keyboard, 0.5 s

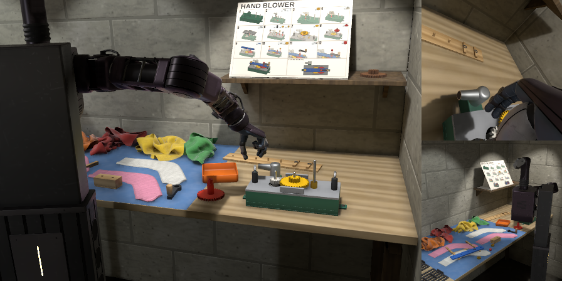R 115 439 1269, 1 100 0, 91 -1 42, 36, tips 13 15 104, 20 64 105, 6 64 105, -8 34 55, -18 33 50. Base. Camera 579, -1 29 96, 100 4 0

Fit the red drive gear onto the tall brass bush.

> a87 f26 w25 q19
